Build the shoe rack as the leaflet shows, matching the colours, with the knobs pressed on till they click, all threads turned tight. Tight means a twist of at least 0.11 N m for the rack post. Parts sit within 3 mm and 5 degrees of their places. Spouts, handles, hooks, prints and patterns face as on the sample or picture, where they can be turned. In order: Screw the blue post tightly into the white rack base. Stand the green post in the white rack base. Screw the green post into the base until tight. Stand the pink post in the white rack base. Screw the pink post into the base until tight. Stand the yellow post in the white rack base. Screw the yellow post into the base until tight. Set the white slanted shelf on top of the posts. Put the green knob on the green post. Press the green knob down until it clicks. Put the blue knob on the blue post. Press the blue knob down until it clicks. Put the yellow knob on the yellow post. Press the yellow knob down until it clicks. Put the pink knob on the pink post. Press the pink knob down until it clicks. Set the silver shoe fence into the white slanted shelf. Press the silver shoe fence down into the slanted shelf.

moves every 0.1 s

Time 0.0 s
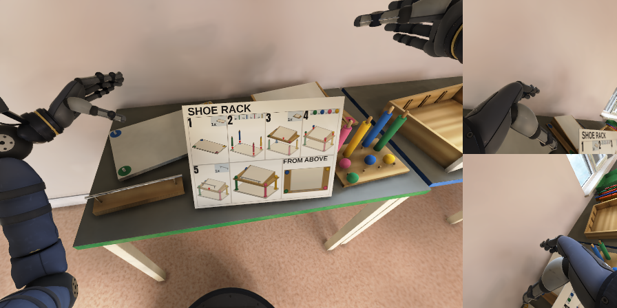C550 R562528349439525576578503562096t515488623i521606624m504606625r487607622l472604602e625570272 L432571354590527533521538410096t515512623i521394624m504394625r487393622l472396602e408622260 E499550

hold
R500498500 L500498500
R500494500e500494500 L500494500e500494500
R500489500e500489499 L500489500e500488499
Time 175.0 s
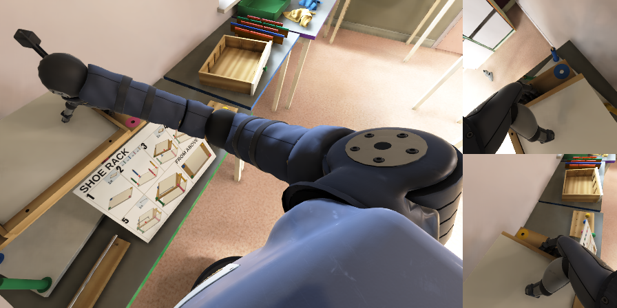C557 R399599350432573495533537587079t515500624i521593625m504593625r487594621l472595607e496591327 L360601296524584548538446575078t515499625i521407625m504406625r488407621l472405607e373565217 E460556

B502500516
Lm500530495r500509500 B503500517
Rm500473497 B503500517
B503500517
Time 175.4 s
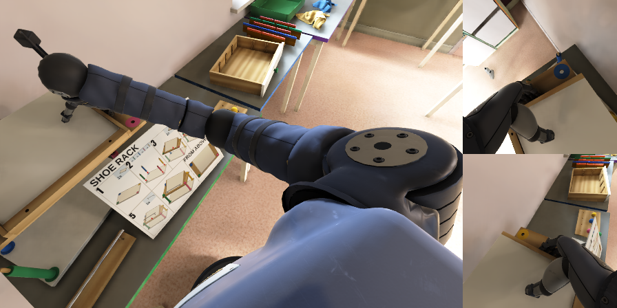C557 R399599350432573495533537587079t515500624i521593625m504594625r487594621l472595607e496591327 L360601296524584548538446575078t515499625i521407625m504406625r488407621l472405607e373565217 E460556

B503500517
Ri500490502r501491501 Lr499509501 B503500517
B502500517
Li499504501 B502500517
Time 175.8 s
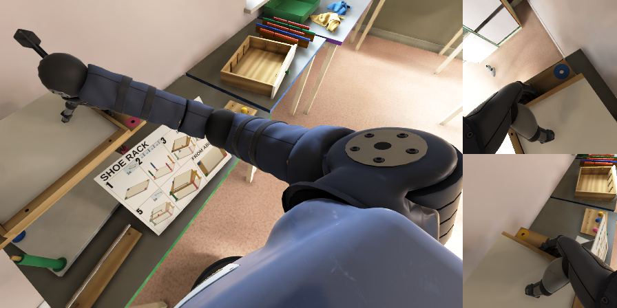C557 R399599350432573495533537587079t515500624i521594626m504594625r488594622l472595607e496591327 L360601296524584548538446575078t515499625i521407625m504406625r487406621l472405607e373565217 E460556

Ri500490501 B502500516
Rm501472496 Lr500508501 B503500515
Lm500530495 B503500514
Ri500489500 B502500513
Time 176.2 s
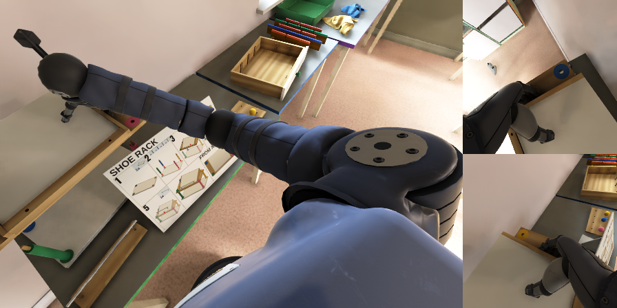C557 R399599350432573495533537587079t515500624i521594626m504594625r488594622l472595607e496591327 L360601296524584548538446575078t515499625i521406626m504406625r487406622l472405607e373565217 E460556

B501500512
B502500511
Rr500490500 Li500505500 B502500510
B501500508
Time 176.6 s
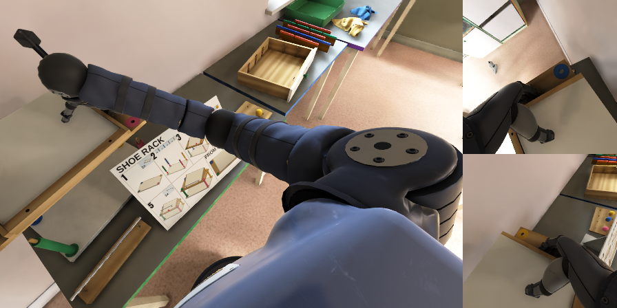C557 R399599350432573495533537587079t515500624i522593625m505594625r488594622l472595607e495591327 L360601296524584548538446575078t515499625i521407625m504406625r487406622l472405607e372565217 E460556

Ri499490500 B501500506
Rr499490500 B501500505
Lr500509500
hold
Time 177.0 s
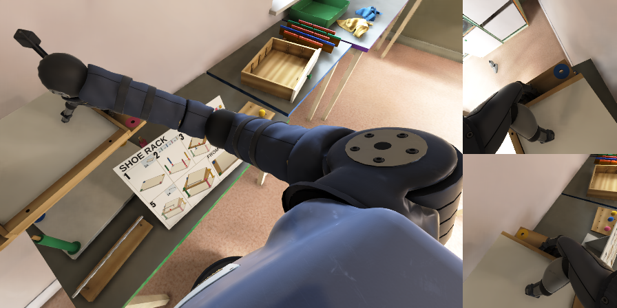C557 R399599350432573495533537587078t515500624i521593625m504593625r487594621l472595607e495591327 L360601296524584548538446575078t515499625i521407625m504406625r487406621l472405607e372565216 E460556

Rm500472496
Rr500491501
Ri499491501
hold
Li500504501
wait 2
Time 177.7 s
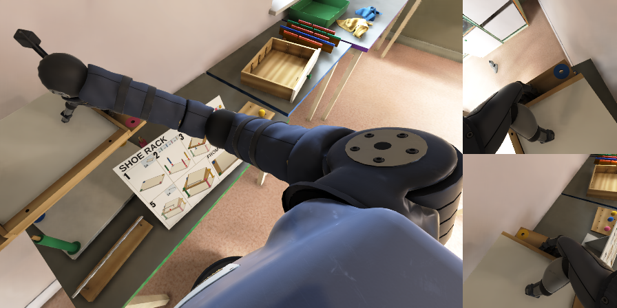C557 R399599350432573495533537587079t515500624i521593625m504594625r487594622l472595607e495591327 L360601296524584548538446575078t515499625i521406625m504406625r487406621l472405607e372565216 E460556

Ri500490501
hold
R491499485 Li501505501
R487505489 L506504516
R483513495 L502512521
R477521501 L497521527504499498500m500530496r501509501
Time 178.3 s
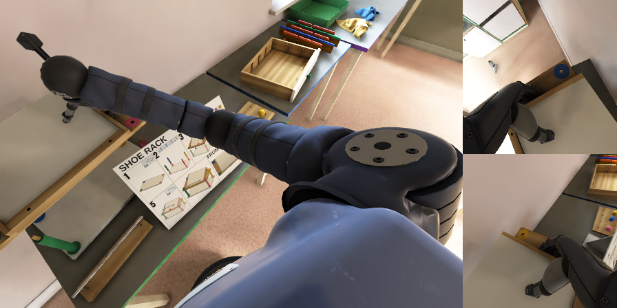C557 R397602352432573495533537587079t515500624i521593625m504593625r487594622l472595607e495592327 L358603298524584548538446575078t515499625i522407626m504406625r487406621l472405607e373566219 E460556

R473528506496496503500 L493528532i500505500
R473533506 L494532531505499498500
R476534502i499491502 L497534528r500509501
R482529494498497504500m500473497 L502529521i499505500
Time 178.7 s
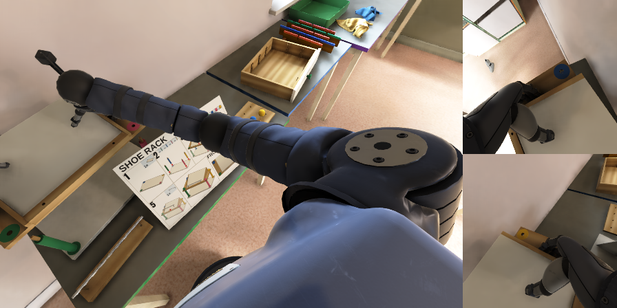C557 R390616360432573493532538587078t515500624i521593626m504593625r487593622l472595607e492592323 L352618306524584548537446576078t515499625i522407625m504406625r488406622l472405607e377570226 E460556

R487521488 L507521515
R491511485497497503500 L510510512
R491503485i500492500
Rm500474496r501492500 L510497513i500504501
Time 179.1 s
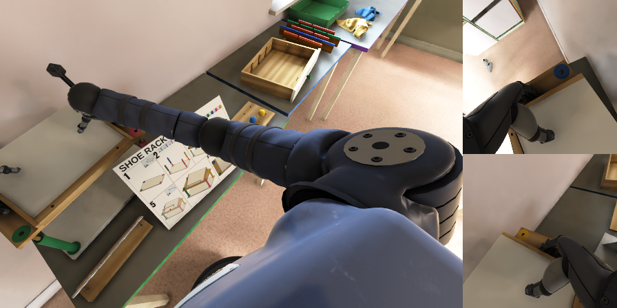C557 R390623361432573493531538587078t515500624i520593626m504593626r487593622l472595607e492594322 L351624307524584548537446576078t515499625i521407625m504406625r488406622l472405607e378572228 E460556

Lr500508500
Rr501493500
R490501484497498503500i500493500 L510500513
R490505484m501475496 L510505512m500530495
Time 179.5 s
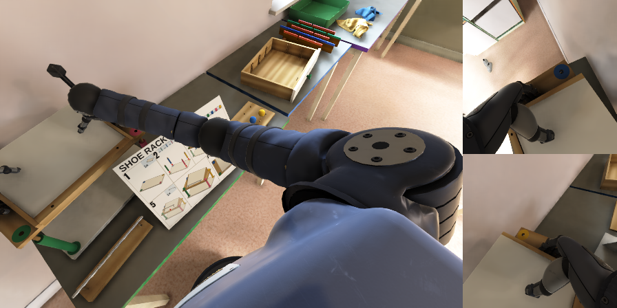C557 R390623361432573493531538587078t515500624i521592626m503593625r488593622l472595607e492594322 L351625307523584548537446576078t515499625i521407626m504406625r488406622l472405607e378573228 E460556

R490507484r501494501 L510507512505500498500
R490507484 L510506512r499508501
R491507485m500476496r500494501 L510506513
R491507485 L510506513
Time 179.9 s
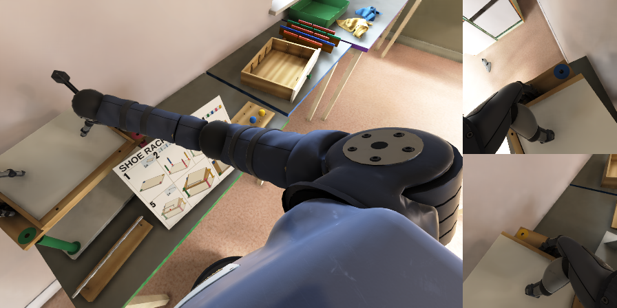C557 R390627361432573493531538587078t515500624i521593625m504593625r488593622l472595607e492595321 L351629306523584549537446575078t515499625i521407626m504406625r487406622l472405607e378575227 E460556

R491507485r500494500 L511506513
R490506485i500493501e498501497 L510506513i500504500
R489504485m500476497 L510503513r500508500
Ri500493501
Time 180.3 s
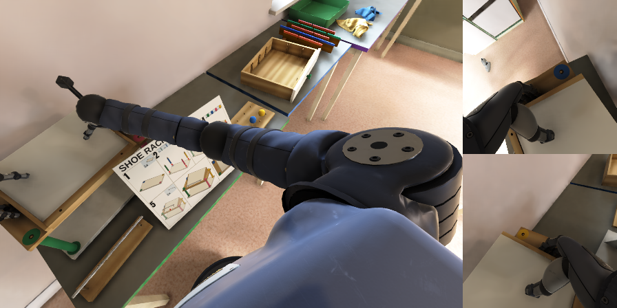C557 R390630360432573493531538587078t515500624i521593625m504593625r488594622l472595607e492595321 L351632306523584549537446576078t515499625i521407625m504407625r487407622l472405607e379576227 E460556

Li500503500r501507500
Ri500493500 L510497513
hold
R490500486 L510500513
R490503486 L510502513
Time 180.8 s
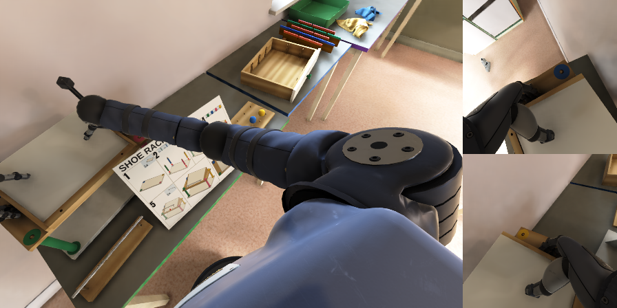C557 R389631361432573493531538587078t515500624i521593625m504593625r488593621l472595607e492596321 L351633306523584549537446576078t515499625i521407625m504407625r488407621l472405607e379576228 E460556

R490505485i500494501 L510504513
R490505486 L509504513
R493502491m500476497r500494501 L506502507e500500498
R498499498 L502498500i500503501
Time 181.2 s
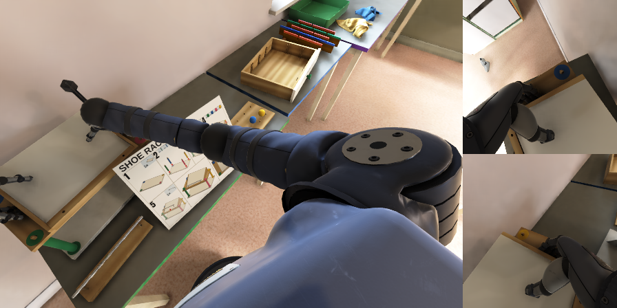C557 R390634361431572492530538587077t515500624i521591626m504591625r488592622l472595607e493596321 L350635305524584549537445575075t515499625i521409625m504410625r488410622l472405607e379577227 E460556

R502496504r500495500 L499495495m500527496r500505501
R504491507m501481497r500498500 L496491492503499499500i500498500r500501501
R503480505499499502500i500503500m501486498r500503500 L497480494i500495500m501518496r500496500
R501468501i500505500m501492499r500505500 L501468498m501508498r500494499
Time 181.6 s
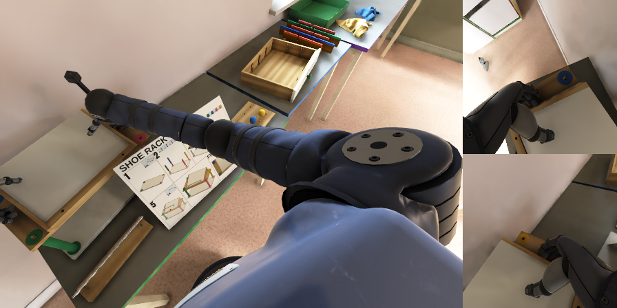C557 R392628364430571490529540587068t515500625i521589626m504577624r488590622l472595607e495596323 L349630302524582551536443574066t515499625i521408626m504428623r488410622l472405607e377576222 E460556

R500466499i500505500m500497500r500505500 L502466501i500498500m500504499
R501472501m500511502 L501473500m500485503
R500484501m500518502 L500484500m500479503r500499500
Rm500516501 Lm500480502
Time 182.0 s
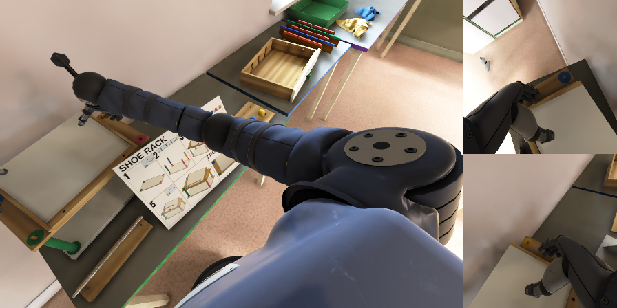C557 R391618364430570490528540587075t515500625i521593626m504587626r488594622l472595607e494593325 L349620303524582552536443574074t515499625i521407626m504414625r488407621l472405607e375572222 E460556

Lm500489500
hold
R501499500 Lm500498500
Ri500502500m500501500
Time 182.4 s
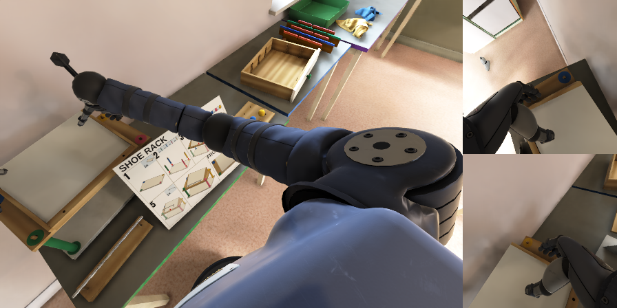C557 R391618364430570490528541587078t515500625i521593626m504593626r488594622l472595607e494593325 L349620303524582552536443574078t515499624i521407626m504407625r488406622l472405607e375572222 E460556

Rt500496500i501506500m500504500r500488499l501495502
Rt500492499i502510499m501508500r500464487l503472503
Rt500490499i502510499m502511500r502451463l507448486
Rt500492499m502509500r503463450l506450458 L500499500
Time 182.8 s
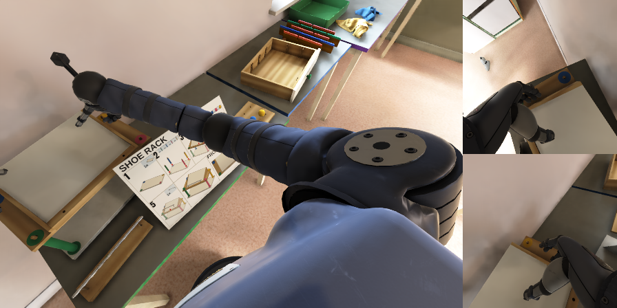C557 R391618364430570490528541587096t515491624i523605625m506603626r489548597l478552602e494593325 L349620303524582552536443574078t515499624i521407626m504407625r488406622l472405607e375572222 E460556

Ri501503499r502483463l502474454
Rr501497484l501496470
Rl501502491
R501500500t500502501i500497501m500498500r500500495l500502495
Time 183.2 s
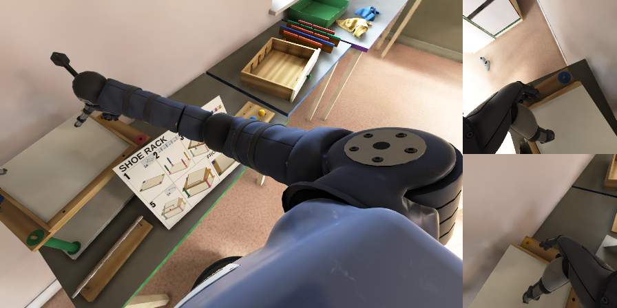C557 R391618364430570490528541587096t515488623i524604625m506606626r490540570l479538563e494593325 L349620303524582552536443574078t515499624i521407626m504407625r488406622l472405607e375572222 E460556

R508498503500499499500t500510501i500489500m500490499l500501497 L500499496499503501500
R518496507501498497500t500511501i500489500m500489499e514500511 L499499491496506502500
R530494513502497495500t500513501i500491499m500489500 L498498486494509503500
R539492517503495494500i500489499m500487500 L499497482492512505500
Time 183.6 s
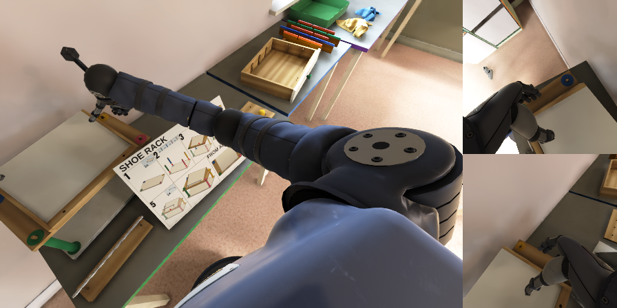C557 R401617368434574489527537589075t515502627i524591625m506593625r490540566l479539560e500593329 L348620298526586544546449573078t515499624i521407626m504407625r488406622l472405607e375571220 E460556

R545491519503494493500i500487500m500488500 L498497479491514506500
R547490520503494492500t500503498i500488500m500488500 L498497478491514506500e495492486
R547490520503494492500t500507499i500494500m500495500 L498497478492514506500
R546490520503494492500t500509499i500497500m500495500e535493517 L498497477492514507500
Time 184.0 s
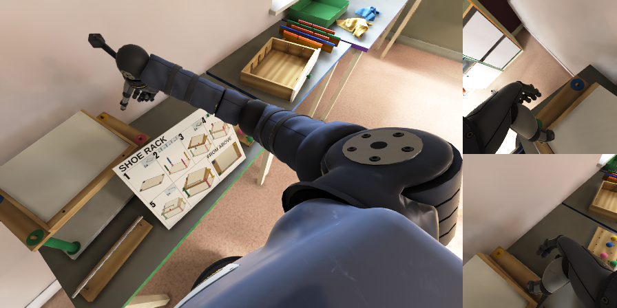C557 R422612376444582487523530593056t515509624i524578625m506580625r490540566l479539560e515593336 L347618287525593527566464566078t515499624i521407626m504407625r488406622l472405607e372568215 E460556

R546491519503494492500t500502500m500499500e536491516 L498498477492514508500
R547490520504494492500t500510500i500493500m500492499r500501499l500500499 L498498478493514508500
R547491519504494492500t500505500i500499500m500498500r500501500l501500500 L498497478494514508500
R547492517504494493500i500501500 L499498478494514509500
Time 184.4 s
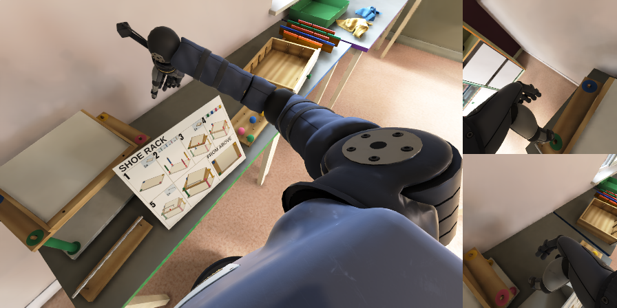C557 R443609385456589488517522596043t515517624i524574625m506575625r490540566l479539559e531590342 L345617277516598512582480553078t515499624i521407626m504407625r488406622l472405607e371566206 E460556

R549496515504494493500 L499498478494514509500
R550499512504494492500 L499498477494514509500
R550501509505494493500e544491501 L499498477495514510500
R550504506505494493500e547490498 L499498477496514510500
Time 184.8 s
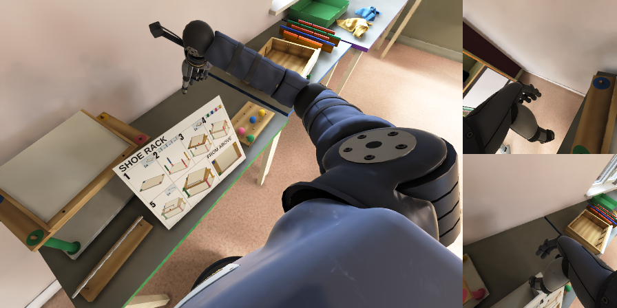C557 R466609390467594491510513599045t515516624i524577625m506577625r490541566l479539560e550587343 L344617266503600502594497534078t515499624i521407626m504407625r488406622l472405607e370564195 E460556

R550506503504494493500 L499498476497514510500
R550508502505495493500 L498498476497514510500
R550509501505495493500 L499499476498514510500
R550509501505494493500 L499499476498514510500
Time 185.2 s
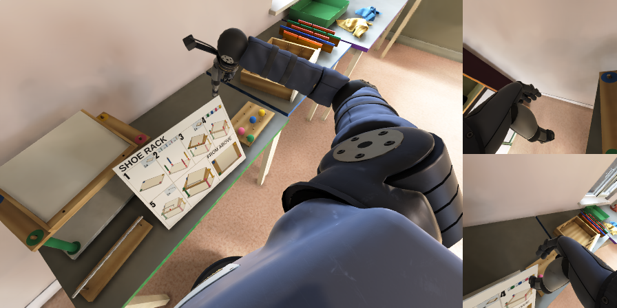C557 R489613390478597496502505600045t515516624i524577625m506577625r490541566l479539560e571582339 L343616256487599499598513513078t515499624i521407626m504407625r488406622l472405607e372562181 E460556

R551509501505494493500 L499499476499514510500
R551510501505494493500 L499498476500514511500
R548515501506494494500 L499499475500514511500
R543523500506494494500 L499499476501514511500
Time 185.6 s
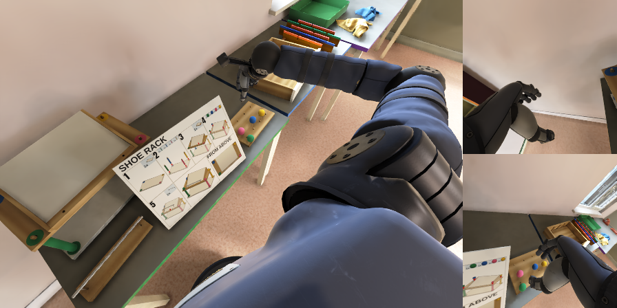C557 R511619391488599503493496600045t515516624i524577625m506577625r490541566l479539560e590568332 L342615245471596503595529492078t515499624i521407626m504407625r488406622l472405607e377558165 E460556

R534533500506494494500 L499499475501514510500
R525542501506494494500 L498499475502514510500
R515549500505495494500 L498499476503514511500
R507551500504496495500 L498499476503514511500
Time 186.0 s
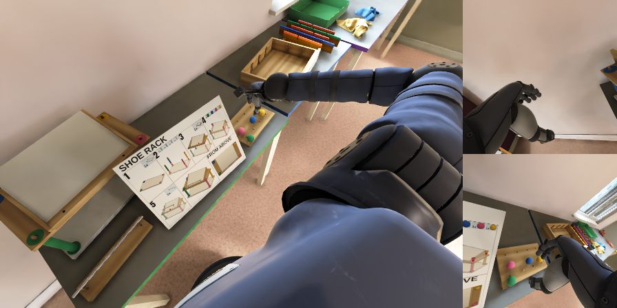C557 R521638391496599510484490598045t515516624i524577625m506577625r490541566l479539560e596564328 L340614235457589514585545473078t515499624i521407626m504407625r488406622l472405607e386551149 E460556

R502548500503498497500e492527499 L498499475503514510500
R500542500 L498499475504514510500
R500535500501500500500 L498499475505513509500e523487479
R500532499 L497499476505513508500e521491483
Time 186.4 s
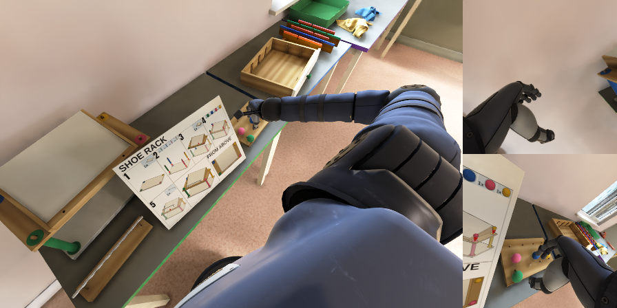C557 R521656391498599512482488598045t515516624i524577625m506577625r490541566l479539560e592576327 L339614224449581529571559460078t515499624i521407626m504407625r488406622l472405607e396543138 E460556

R500529500 L498499480504511507500
R500529500 L499500486503508505500
R500527500 L499500494502504503500
R500523500
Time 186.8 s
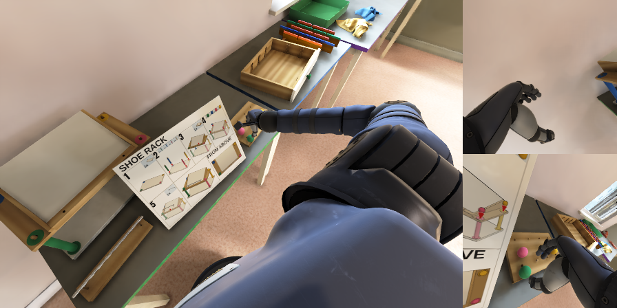C557 R521668391498599512482488598045t515516624i524577625m506577625r490541566l479539560e589585325 L339614220448577537563564456078t515499624i521407626m504407625r488406622l472405607e401541134 E460556

R499514500
R500505500
hold
hold
hold
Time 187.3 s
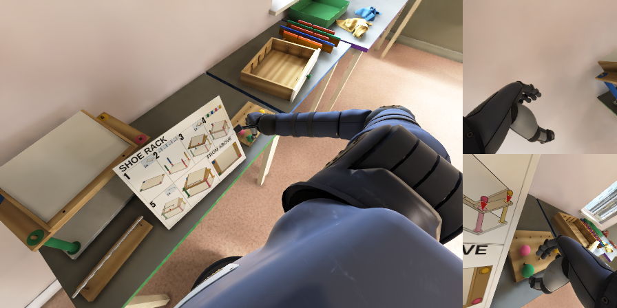C557 R521671391498599512482488598045t515516624i524577625m506577625r490541566l479539560e588587325 L339614220448576537563564456078t515499624i521407626m504407625r488406622l472405607e401541134 E460556

L500500500
R500502500
R500508500
R500515500
R500519500
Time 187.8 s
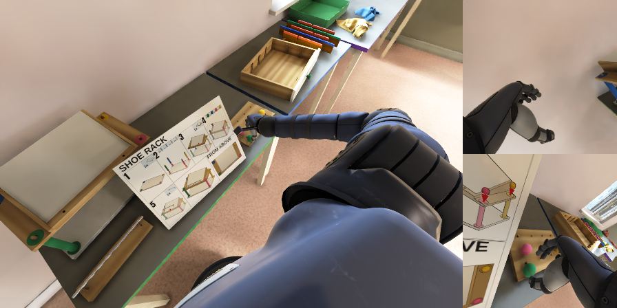C557 R521674391498599512482488598045t515516624i524577625m506577625r490541566l479539560e587590324 L339614220448576537563564456078t515499624i521407626m504407625r488406622l472405607e401541134 E460556

R500520500
R500517500
R500512500
R500506500
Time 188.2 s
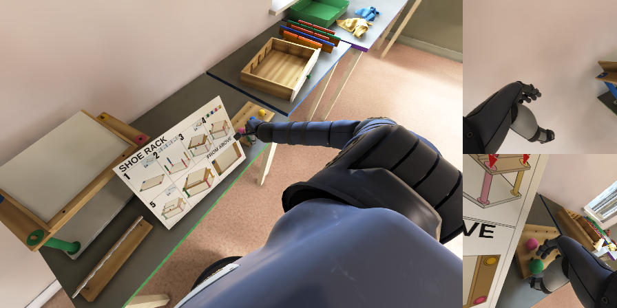C557 R521681391498599512482488598045t515516624i524577625m506577625r490541566l479539560e584595322 L339614220448577537563564456078t515499624i521407626m504407625r488406622l472405607e401541134 E460556

hold
hold
Rt500502500i500498500m500498500
Rt500510500i500490500m500489500
Rt500511500i500489500m500488500
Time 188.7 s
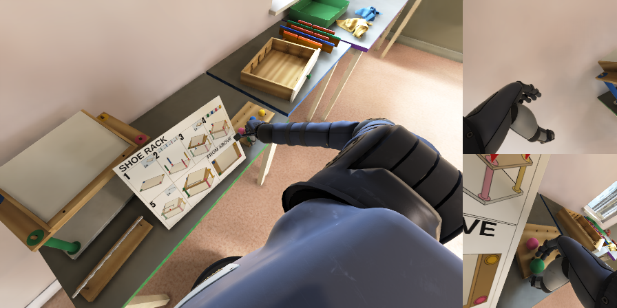C557 R521682391498599512482488598034t515522624i524571625m506570625r490541566l479539560e583595322 L339614220448577537563564456078t515499624i521407626m504407625r488406622l472405607e401541134 E460556

Rt500511500i500489500m500490500
Rt500499500i500495500m500498500
Rt500501499i500500499
Rt500507498i499499499m500496498r500500499l500500499
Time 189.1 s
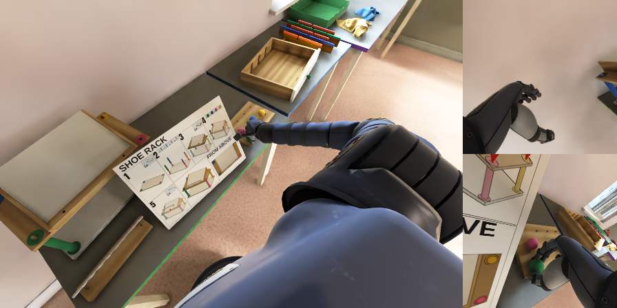C557 R521682392498599512482488598028t515523624i524566625m506566626r490541566l479539560e584595322 L339614220448577537563564456078t515499624i521407626m504407625r488406622l472405607e401541134 E460556

Rt501514497i499497499m500494498r500500497l500500497
R500499500t501514497i499495499
R500493500i500494499m499493498r500500497l501500497
R500486500m499492497r500500497l501501497
